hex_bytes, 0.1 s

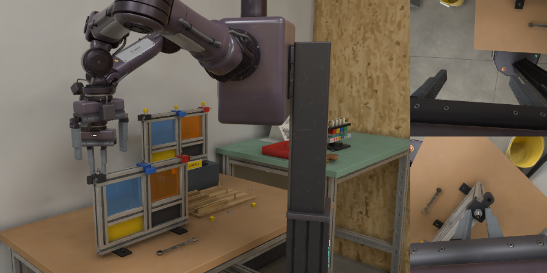R -326 343 1295, 0 100 -1, -100 0 1, 23. L -248 228 1029, 0 100 0, 72 0 69, 110. Base. Camera 1344, 0 19 98, 100 1 0

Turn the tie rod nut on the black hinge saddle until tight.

8028058017F77F7685FFF800800800800800800000800800800
